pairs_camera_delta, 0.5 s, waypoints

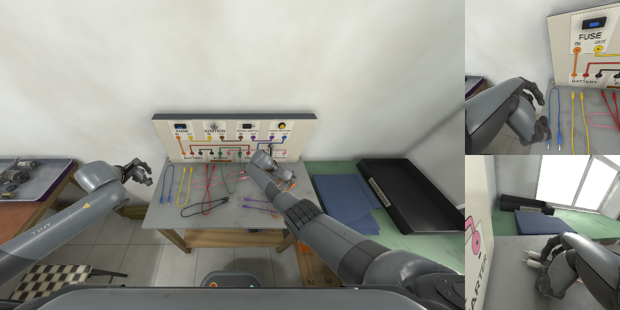R 287 114 830, 34 39 85, 79 36 -49, 4, tips 18 33 107, 25 63 110, 6 44 75, -13 40 66. L -330 91 625, 36 52 77, 56 54 -63, 11, tips 17 -27 107, 26 -65 109, 6 -44 75, -13 -40 67. Base. Head 0 49. Camera 699, 0 -66 -75

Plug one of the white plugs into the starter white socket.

R: position x=+1 y=+6 z=+4 rotation rx=-0.6 ry=+0.1 rz=+0.0 grip=-4 thumb thumb_x=-1 thumb_y=+2 thumb_z=+2 index index_x=-1 index_y=-9 index_z=-1 middle middle_x=+0 middle_y=+0 middle_z=+0 ring ring_x=+0 ring_y=+0 ring_z=+0 | L: position x=+1 y=-1 z=+1 rotation rx=-0.1 ry=-0.1 rz=+0.1 thumb thumb_x=+0 thumb_y=+0 thumb_z=+0 index index_x=+0 index_y=-1 index_z=+0 middle middle_x=+0 middle_y=+0 middle_z=-1 ring ring_x=+0 ring_y=-1 ring_z=+0 | base forward=+0 left=+0 turn_left=+0.0 | head pan=+0.1 tilt=+0.0
